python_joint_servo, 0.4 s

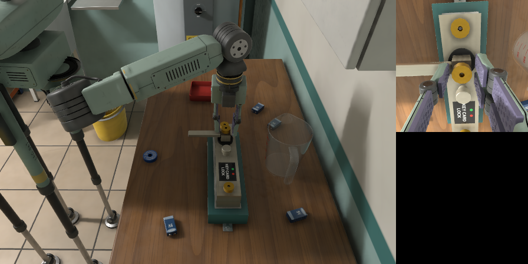R joints 60 118 -80 83 -63 102 -64, 734 -120 148, 0 0 -100, 100 4 0, 33. Torso joints 612. Base. Camera 730 -742 702, -9 73 -68, 99 10 -2
arm.servo_j([1.052, 2.061, -1.402, 1.451, -1.096, 1.778, -1.118])
arm.gripper.move(0.033)
torso.move(0.612)
base.move(0.000, 0.000, 0.000)

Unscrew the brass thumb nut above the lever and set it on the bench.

arm.servo_j([1.051, 2.050, -1.392, 1.449, -1.104, 1.786, -0.200])
